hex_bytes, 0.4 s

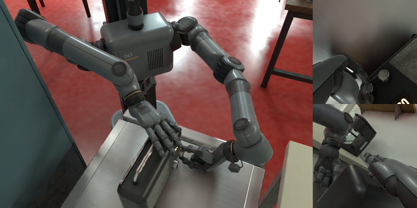R -14 687 439, 24 88 -42, 46 -48 -75, 28, tips 58 103 74, 33 142 97, 6 153 102, -22 143 98. L 62 751 433, -92 2 40, 4 -99 14, 10, tips 16 -28 123, 25 -64 125, 6 -45 64, -14 -42 57. Camera 806, -3 76 65, 100 4 0

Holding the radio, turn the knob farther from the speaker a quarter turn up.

801800800800800800B638008008008008008008008008008008047F080F8007FC87764EB2FFFF800800800800800800800800800800800800
